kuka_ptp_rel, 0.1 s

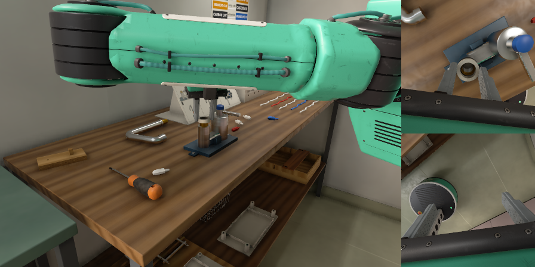R joints 1 114 14 103 117 -98 18, 442 -519 327, 0 0 -100, 0 -100 0, 110. L joints 100 69 -100 129 -97 77 -134, 488 294 111, 24 -7 -97, -26 -97 1, 37. Torso joints 595. Base. Camera -168 676 351, 81 -46 -36, -49 -87 1

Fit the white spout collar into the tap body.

R: PTP_REL {A1 -0.05, A2 0.02, A3 0.02, A4 -0.02, A5 0.01, A6 0.02, A7 -0.01}
L: PTP_REL {A1 -0.27, A2 -0.03, A3 -0.12, A4 -0.04, A5 -0.31, A6 -0.23, A7 0.04}
L: GRIP(0.0)
